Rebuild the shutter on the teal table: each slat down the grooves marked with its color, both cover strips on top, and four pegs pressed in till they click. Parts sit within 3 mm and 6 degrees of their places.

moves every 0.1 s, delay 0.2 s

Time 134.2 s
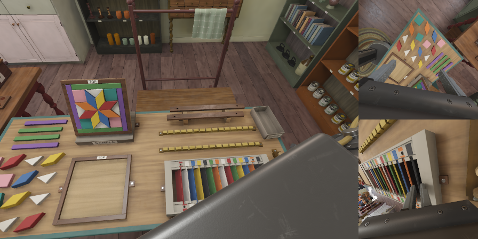C553 R604687315443582496582557506012e648570314 L330597305501600499445502584110e377520255

hold
hold
hold
hold
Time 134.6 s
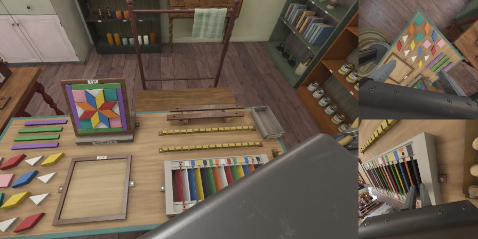C553 R605685315443582496582557506012e649568313 L330597305501600499445502584110e377520255

R500500516
R497495530500500500500
R491494538502495499500
R486496536503489497500
R481499533505485496500
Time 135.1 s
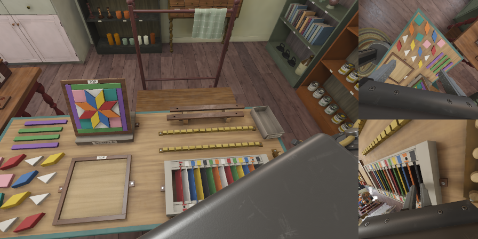C553 R604684320443582496582557507012e649566313 L330596305501600499445502584110e377520255

R479502530506483495532
R477504529506482495500
R477503528506482495500
R477503528506482495500
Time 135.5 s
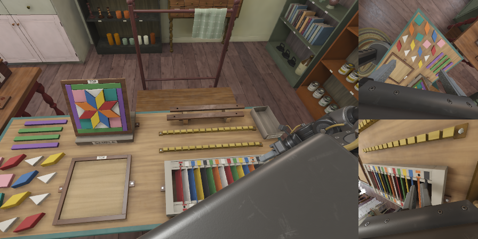C553 R597681333449585491582552526013e647565316 L330597305501600499445502584110e377520255

R476503528506482495500
R477503528506482495500
R476503529506482495500
R476503528506482495500
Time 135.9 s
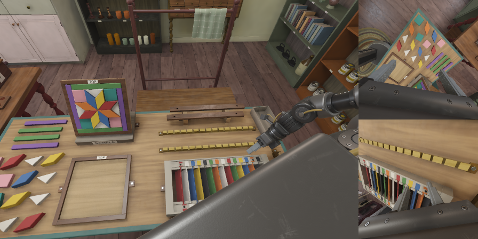C553 R588681344458590487576543550044e642568323 L330596305501600499445502584110e377520255

R476503528505482495500
R477503529505482494500
R477503529506482494500e456504536
R477502529506482495500e454501535
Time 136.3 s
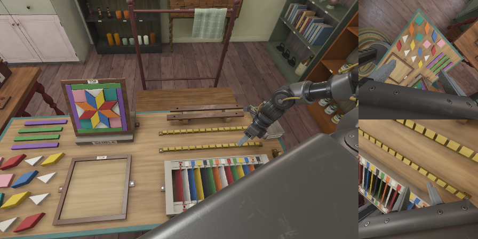C553 R579681355468594485563533570044e633572332 L330597305501600499445502584110e377520255

R476502529506482495500e451500534
R477502528506482495500e449500533
R476502529506482495500
R477502530506482495500
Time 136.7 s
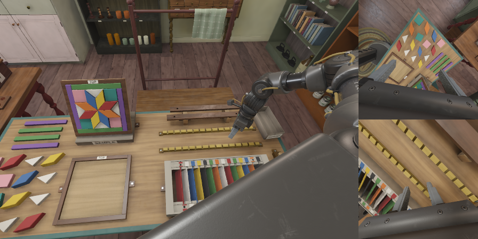C553 R570681367479597487546522586044e621573341 L330597305501600499445502584110e377520255

R476502530506481495500
R477502529506481495500
R476501529507482495500
R477501529507482494500
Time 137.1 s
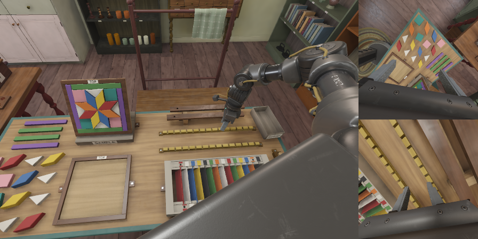C553 R561681379489599491524512596044e607573350 L330596305501600499445502584110e377520255

R477502530506483495500
R476505530504487496500
R477507529503493498500
R484507520
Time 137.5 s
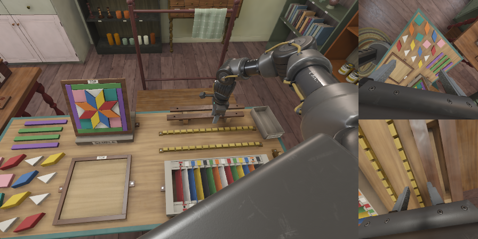C553 R551681390498600498499502600044e592573355 L330596305501600499445502584110e377520255

R493505510501499500500
R499504503
hold
hold
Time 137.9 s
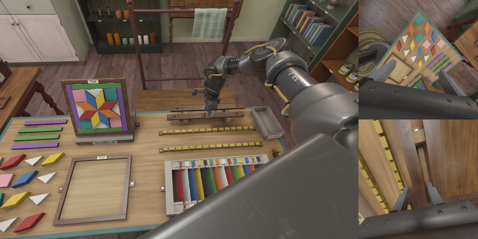C553 R544683399500600500493500600044e579576357 L330597305501600499445502584110e377520255

hold
hold
hold
hold
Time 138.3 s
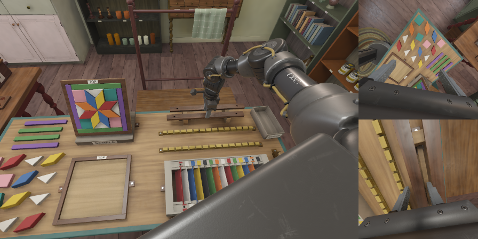C553 R544683399500600500493500600044e578577357 L330596305501600499445502584110e377520255

R502500499
hold
R502500499
hold
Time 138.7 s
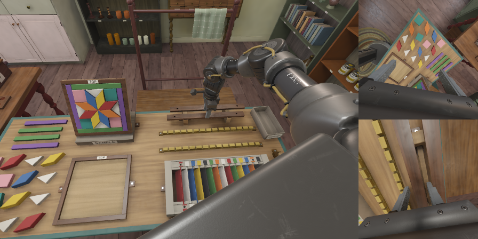C553 R544683399500600500493500600044e578577357 L330597305501600499445502584110e377520255

hold
hold
R501507498
R501513498
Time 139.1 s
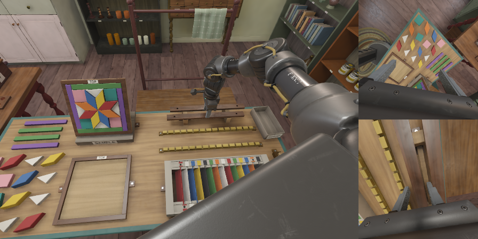C553 R544683399500600500493500600044e579576357 L330597305501600499445502584110e377520255

R501515498
R501513499
R501509499
hold
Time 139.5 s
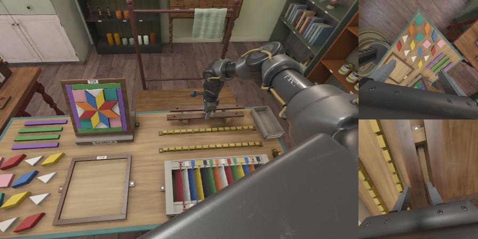C553 R544686399500600500493500600044e577579357 L330596305501600499445502584110e377520255

hold
R502501499500500500460
R502501499500500500460
R502501499500500500460
R502501499500500500466
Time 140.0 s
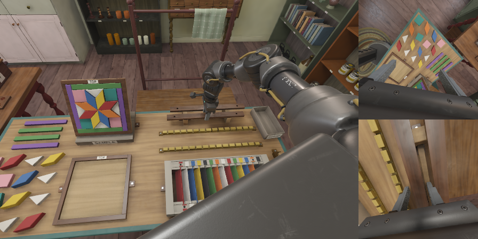C553 R544688399500600500493500600044e576580356 L330596305501600499445502584110e377520255

R502499498
R502488493
R503477483
R505479465
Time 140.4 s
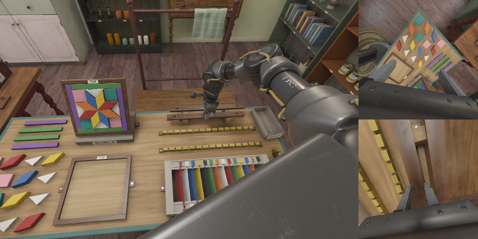C553 R544687399500600500493500600031e576580356 L330597305501600499445502584110e377520255

R508491448499500501500
R509500438
R508502437
R507503437
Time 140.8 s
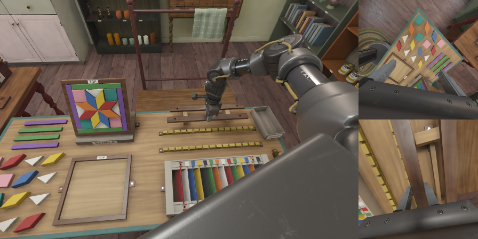C553 R545680387500600501493499600031e590573356 L330597305501600499445502584110e377520255

R507503437e497501501
R507503438499499501500e492503502
R508503437e487506503
R508503437e483509504
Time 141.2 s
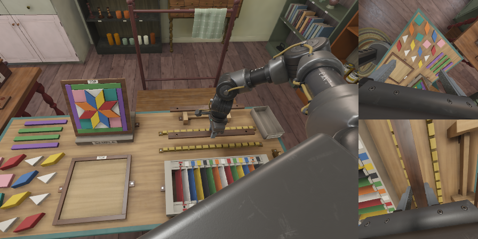C553 R547680362500600500493500600031e602573352 L330596305501600499445502584110e377520255

R509504437499500501500e478511506
R508505438
R508505438
R508505438
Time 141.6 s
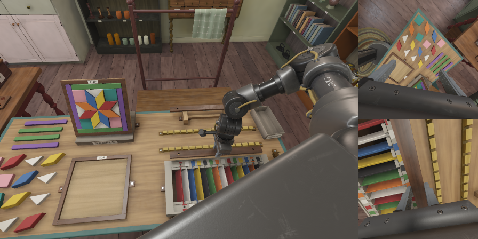C553 R549681338499600500493500600031e607576349 L330597305501600499445502584110e377520255

R508506437498498501500
R508506437498497501500
R509508439499496501500e433534509
R508513447499495501500e429536506
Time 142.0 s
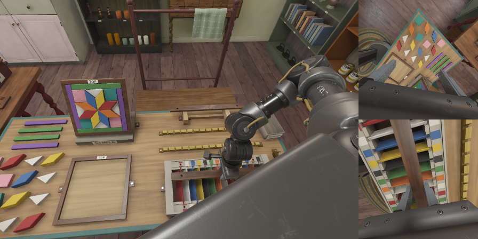C553 R552681313499600500492500600031e606584347 L330596305501600499445502584110e377520255

R507519459e433533503
R505520476e443523505
R504517490498494502500e451511508
R504513499e455502512
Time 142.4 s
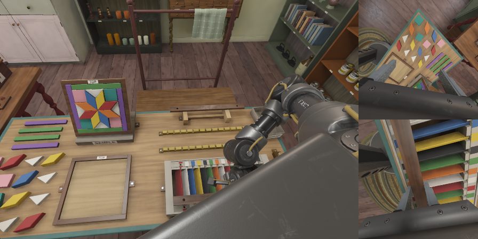C553 R554683292500600500492500600031e598598344 L330597305501600499445502584110e377520255

Re455500512
hold
hold
hold
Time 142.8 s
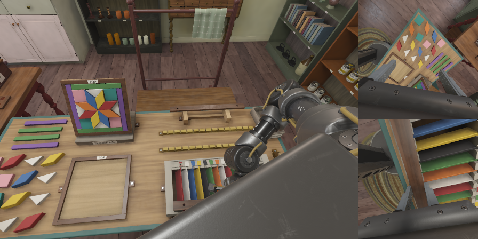C553 R554686290500600500493500600031e598600342 L330596305501600499445502584110e377520255

R504512499498491503500
R505515499
R507515498498491503500
R508512499
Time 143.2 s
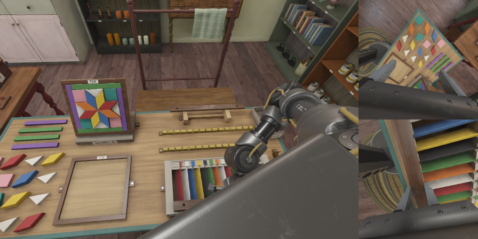C553 R554686290500600500493500600031e599600342 L330597305501600499445502584110e377520255

R508511499499491501500
R506511498499492500500
R504510497
R503509498
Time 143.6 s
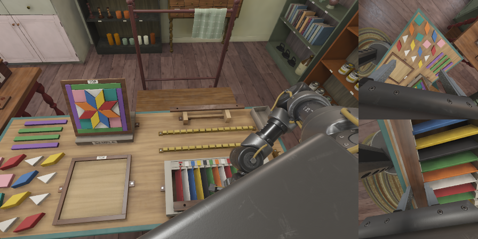C553 R554688290499600500493500600031e603600339 L330596305501600499445502584110e376520255

R503508498
R504509498
hold
hold
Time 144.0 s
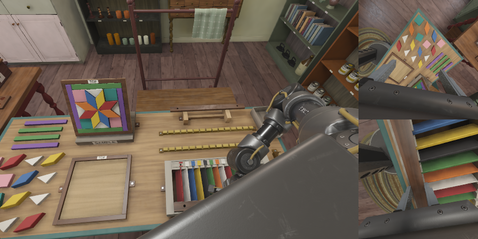C553 R554689289500600500493500600031e601601340 L330597305501600499445502584110e377520255

hold
hold
hold
R504508499498492502510
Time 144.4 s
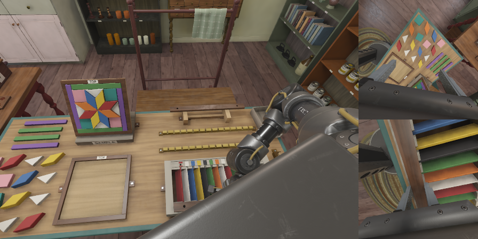C553 R554689289500600500493500600031e601602340 L330597305501600499445502584110e377520255

R504508499498492501508 L515514486
hold
hold
R505508499499492502500
hold
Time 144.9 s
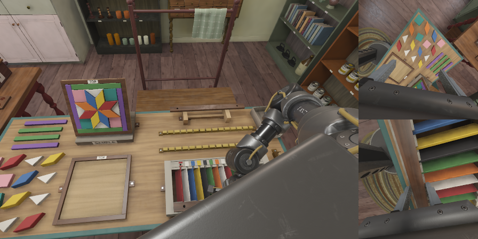C553 R554689289501600500493500600039e599602340 L330596305501600499445502584110e377520255

R504501502
R503488509498494502500
R502483524
R501491543499495502500
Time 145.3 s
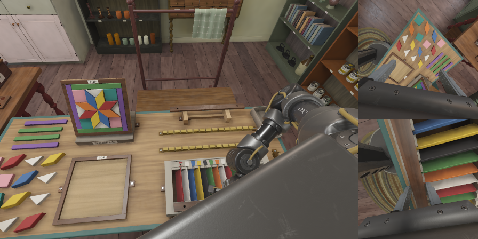C553 R554688290500600500493500600039e600601341 L330596305501600499445502584110e377520255

R499500556499497502505
R499504562499499502500
R498503563499500501500e477471522
R497502562e472474522
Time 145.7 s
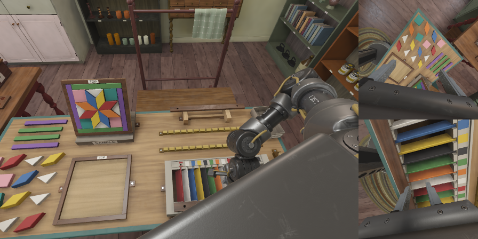C553 R554682304499600500493500600039e606590344 L330597305501600499445502584110e377520255

R496501561
R496501562
R497501562
R498501563
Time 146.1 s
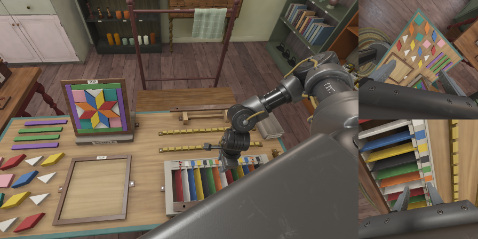C553 R552682329499600500493500600044e609579347 L330596305501600499445501584110e376520255

R498501561
R498502563
R497501562
R497501562e449495520
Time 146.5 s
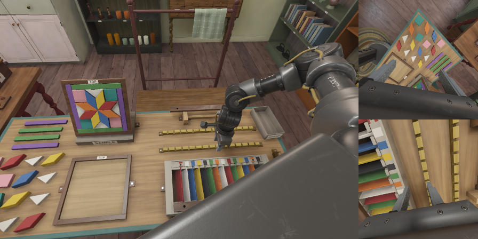C553 R551681353499600499493501600044e607574349 L330597305501600499445501584110e376520255

R497501562
R498501562501500499500
R498501562
R498502561
